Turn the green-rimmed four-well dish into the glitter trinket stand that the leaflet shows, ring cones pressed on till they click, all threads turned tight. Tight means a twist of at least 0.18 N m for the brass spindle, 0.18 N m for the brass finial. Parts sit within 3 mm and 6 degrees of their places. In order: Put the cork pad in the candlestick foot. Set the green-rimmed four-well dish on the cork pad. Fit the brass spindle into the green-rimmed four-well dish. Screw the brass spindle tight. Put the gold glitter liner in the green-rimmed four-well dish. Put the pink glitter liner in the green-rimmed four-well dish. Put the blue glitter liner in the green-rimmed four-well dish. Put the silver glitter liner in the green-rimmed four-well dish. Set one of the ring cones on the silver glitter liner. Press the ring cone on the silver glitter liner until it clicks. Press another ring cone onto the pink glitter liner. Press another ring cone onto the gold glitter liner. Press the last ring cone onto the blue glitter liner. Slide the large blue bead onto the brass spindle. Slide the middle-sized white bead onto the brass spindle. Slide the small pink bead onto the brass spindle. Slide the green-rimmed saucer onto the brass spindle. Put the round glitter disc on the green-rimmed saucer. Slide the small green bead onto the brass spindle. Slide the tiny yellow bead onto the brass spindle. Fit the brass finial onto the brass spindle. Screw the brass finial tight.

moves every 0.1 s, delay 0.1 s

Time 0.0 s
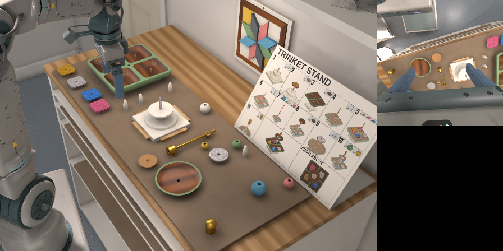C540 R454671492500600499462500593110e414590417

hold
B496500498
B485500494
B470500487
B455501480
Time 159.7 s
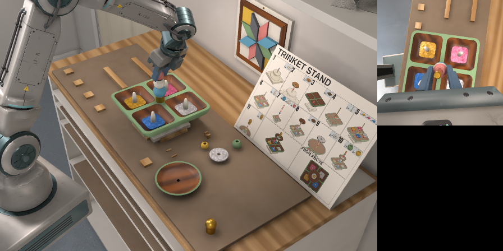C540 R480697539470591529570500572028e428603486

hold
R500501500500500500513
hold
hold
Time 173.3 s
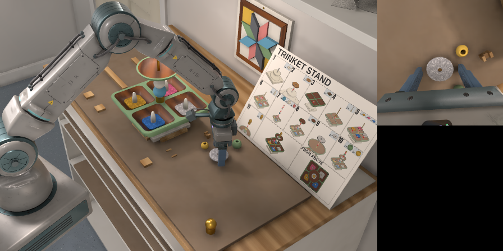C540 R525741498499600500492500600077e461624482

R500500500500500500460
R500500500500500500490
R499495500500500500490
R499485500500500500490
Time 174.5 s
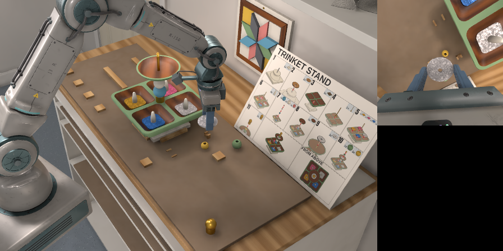C540 R515711505500600500490500599056e443608480

R475451522
R474453524
R473454526500499500500
R471456528500498500500
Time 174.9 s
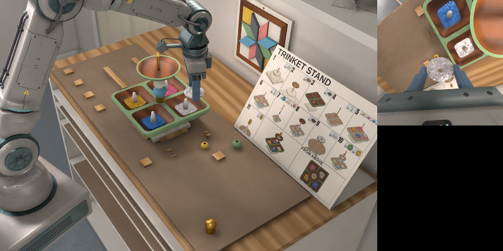C540 R505691514500600500488500599056e431601477

R469461531
R467466534
R465475536
R465486535
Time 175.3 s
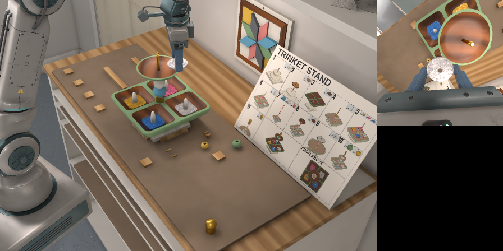C540 R493675526500600500486500599056e422597477

R471498529
R480507520500499501500
R490509510
hold
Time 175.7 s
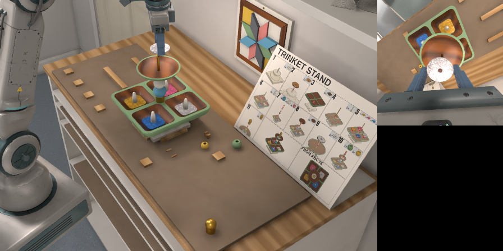C540 R481672538500600499486501599056e418597479

R500502500
hold
hold
R500500500
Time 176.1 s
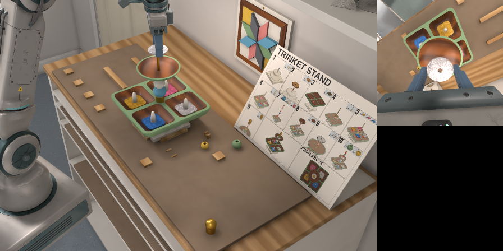C540 R480674539500600500485500599056e419597479

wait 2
R500502500
R499505499
R499507499
R500512500
R500518500
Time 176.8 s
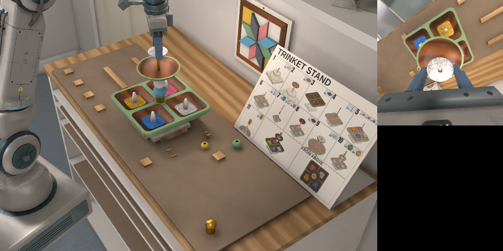C540 R480676539500600500485500599056e419597479

R500526500
R500529500
R500528500
R500521500
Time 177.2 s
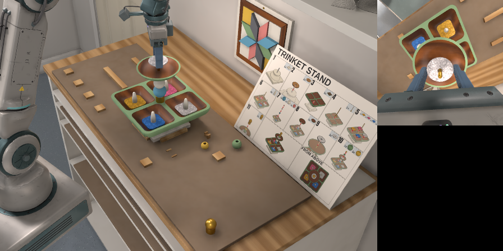C540 R480686539499600500485500599056e421599482

R500512500
hold
hold
hold
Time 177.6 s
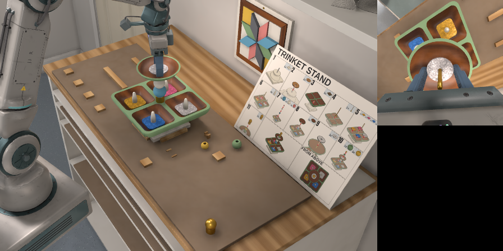C540 R480691539500600500485500599056e421599483

R500499500500500501510
R500500500500500501507
R500499500
R500491500
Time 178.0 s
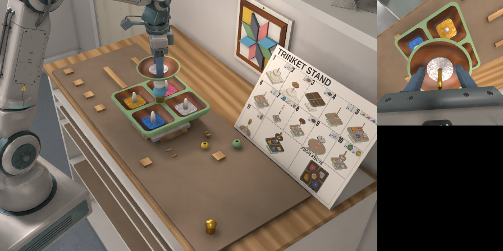C540 R480691539499600500485500599064e422599483

R500480499
R503466498
R506457495
R511458490
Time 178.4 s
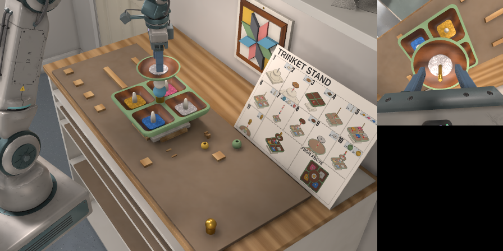C540 R480684538499600500485500599063e420598481

R515468484500501499500
R521485477
R524501472
R528519469
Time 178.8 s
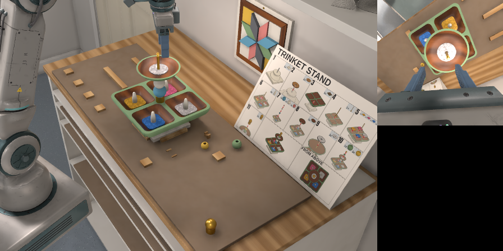C540 R486670533500600500486500599063e420597477

R530531469
R531539472
R531540476500500500483
R532542480
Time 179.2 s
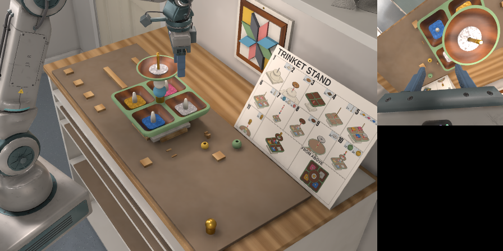C540 R499683519499600500486500599059e428600477

R534542482500501500500
R535543485
R536543487
R537542490500500499500
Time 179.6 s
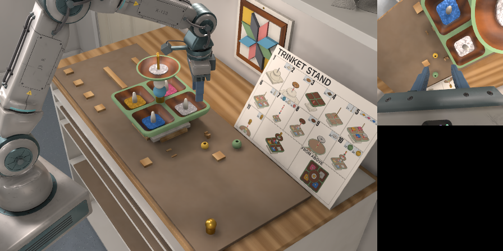C540 R510698513499600500487500599046e437605480

R538541492
R539541495
R539541497
R536538499500501499500
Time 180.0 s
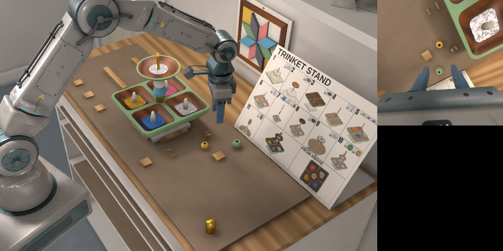C540 R525714509499600500487500599046e452616484

R531534501
R522526501
R513519501
R506509500
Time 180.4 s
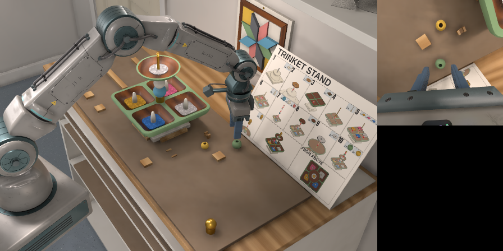C540 R538729509499600499488501599046e464631486

hold
hold
hold
R499509501
R499518501
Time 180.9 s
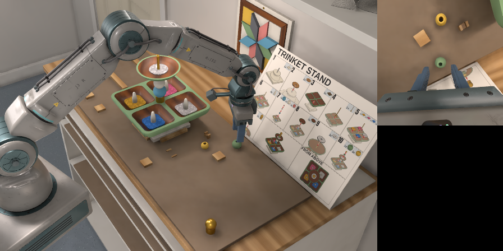C540 R539731509500600500488500599046e465631486

R499524500
R500522500
R499517499
R500511500
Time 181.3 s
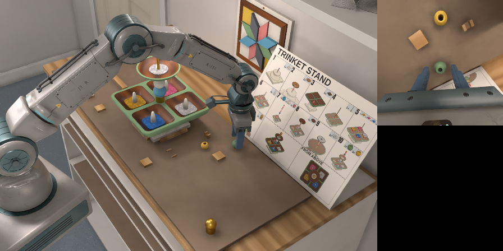C540 R539739509500600500488500599046e467635487

R500505500
R500502500
hold
R500500500500500500460
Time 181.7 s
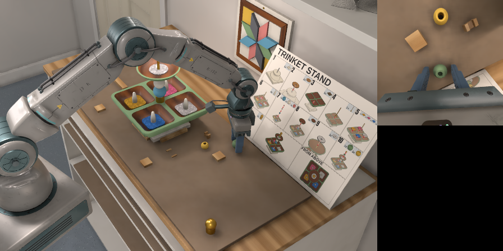C540 R539742509500600500488500599046e468636488

R500500500500500500460
R500500500500500500460
R500499500500500500490
R500495500500500500490
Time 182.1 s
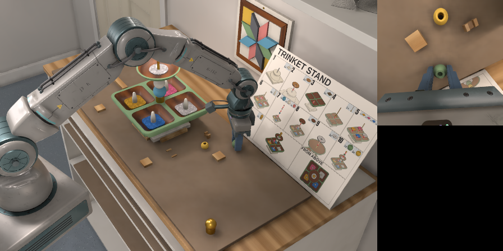C540 R539742509500600500488500599028e468636488

R499486500500500500490
R495474499
R487464499
R479457498
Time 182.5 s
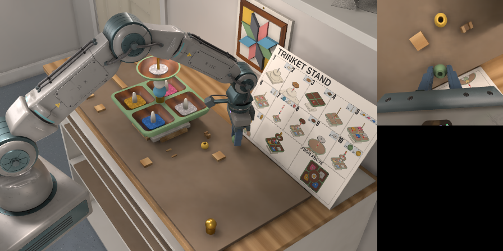C540 R538735509500600500488500599028e466633487

R471454499500499500500
R467454500
R465455501
R465456502
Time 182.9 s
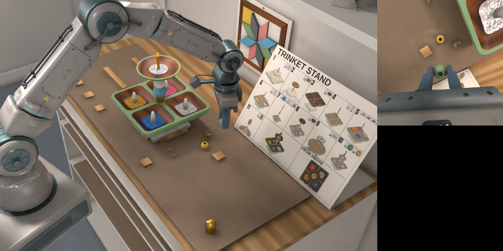C540 R526717509501600500487500599028e454619484

R465456504
R465456507
R465457510500499501500
R465458514
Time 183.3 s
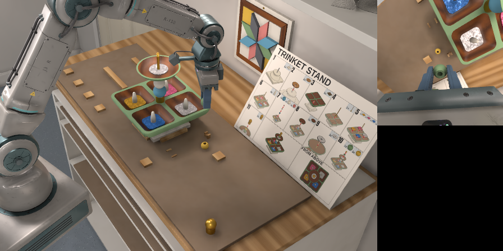C540 R513699511500600500487500599028e440606480

R466459517
R466460521
R466462524
R466465528
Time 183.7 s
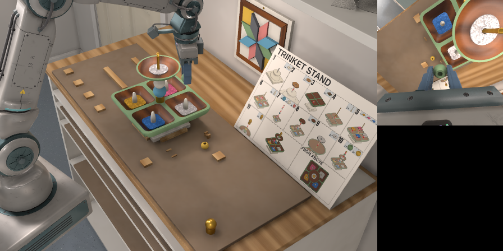C540 R499683519500600500486500599028e427599477

R465469532
R467476535
R470484535
R477493529
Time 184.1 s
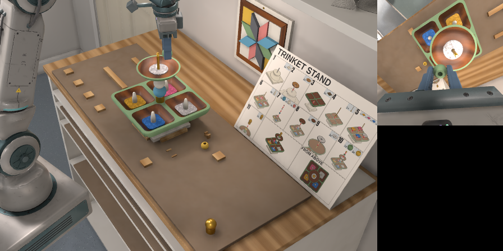C540 R486672531500600500486500599028e419596476

R485503519500499501500
R492507510
hold
hold
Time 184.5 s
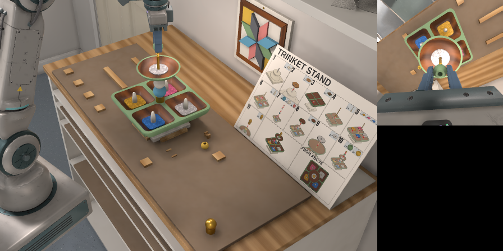C540 R480672539499600500485500599028e418597479

hold
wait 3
R500502500
R500505500
R500508500
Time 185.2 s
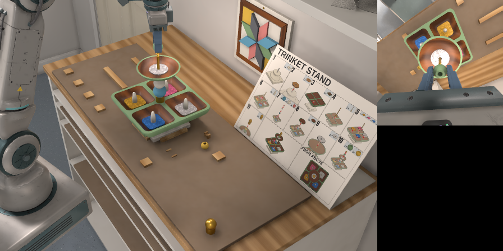C540 R480672539499600500485500599028e418597479

R500510500
R500515500
R500520500
R500526500
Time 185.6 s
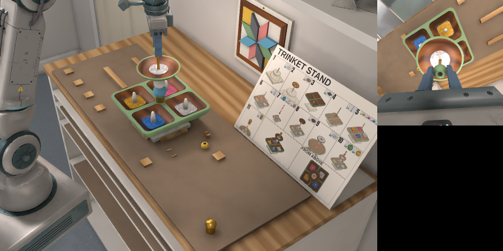C540 R480677539499600500485500599028e419597480

R500527500
R500523499
R500515500
R500507500
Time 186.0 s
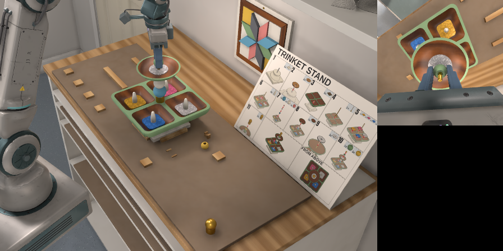C540 R480687539499600500485500599028e420598482

hold
hold
R500500500500500500513
hold
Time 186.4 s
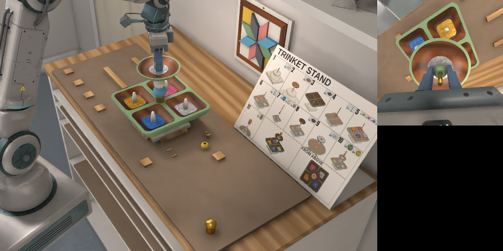C540 R480688539499600500485500599028e421599482

hold
hold
R500495500
R500486500
R503476500500503500500
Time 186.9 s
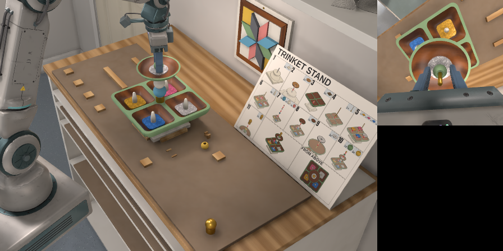C540 R480688539499600500485500599041e421599482

R509469501500508500500
R516471498500512500500
R522479491500513500500
R525493479500514500500
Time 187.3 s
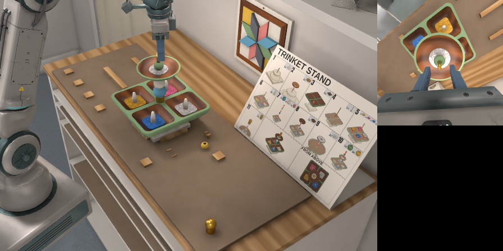C540 R483677539500600500494500600041e420598481

R528507468500516500500
R529520461500518500500
R527528459500519500500
R524533460500520500500
